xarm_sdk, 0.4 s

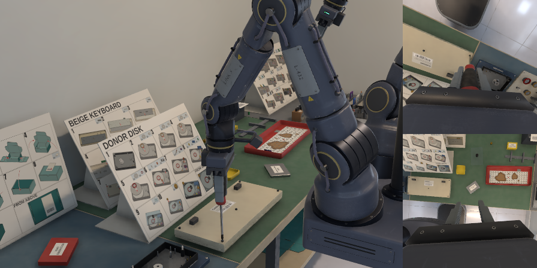R 326 -325 463, 39 5 -92, 15 -99 1, 38. L 355 212 171, 0 -1 -100, -30 95 -1, 29. Base. Camera -235 1229 754, 50 -80 -34, -85 -53 -2
right.set_servo_cartesian([326.1, -325.4, 463.1, 179.5, -23.1, 8.8])
right.set_gripper_position(297)
left.set_servo_cartesian([355.0, 211.5, 171.3, -179.6, -0.1, -162.3])
left.set_gripper_position(222)
base.move(0.0, 0.0, 0.0)

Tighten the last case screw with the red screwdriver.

right.set_servo_cartesian([326.2, -325.6, 463.0, 179.6, -23.1, 8.7])
left.set_servo_cartesian([353.6, 212.2, 172.5, -179.6, -0.2, -107.0])
left.set_gripper_position(0)
base.move(0.0, -0.2, 0.0)
